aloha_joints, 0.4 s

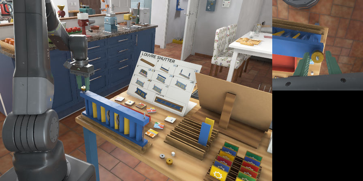R joints -28 32 93 0 55 28, 488 157 978, 0 0 -100, -1 100 0, 34. Torso joints 479. Base. Camera -245 -451 1429, 82 35 -45, 41 -91 3
[-0.495, 0.560, 1.625, -0.001, 0.961, 0.485, 0.31, 0.479, 0.000, 0.000, 0.000]

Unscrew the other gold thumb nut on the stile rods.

[-0.494, 0.558, 1.629, 0.000, 0.955, 1.451, 0.31, 0.479, 0.000, 0.000, 0.000]
